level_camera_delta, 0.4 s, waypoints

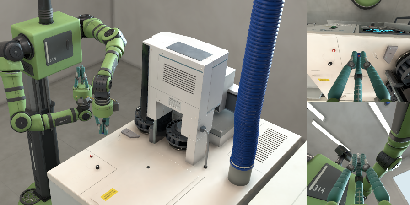R -285 833 1571, 0 -100 0, 88 0 -48, 10. L -173 1026 1388, 0 100 0, 18 0 98, 11. Camera 1096, 2 53 85, 100 -4 0

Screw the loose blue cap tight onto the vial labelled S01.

R500500500500500500490 L471397548500480500489
